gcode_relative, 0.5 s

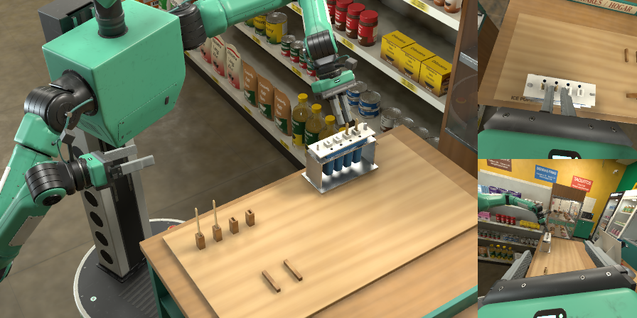R 425 -281 376, 39 92 -7, 86 -34 38, 110. L 597 296 193, 51 -20 -83, -36 -93 0, 14. Base. Camera 1349 -999 1316, -51 57 -64, 78 63 -5

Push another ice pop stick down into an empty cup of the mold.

T1 G91 G1 X0.0 Y-0.2 Z0.0
T2 G91 G1 X-37.5 Y-89.1 Z11.0 A0.0 B0.0 C0.0 S16.7
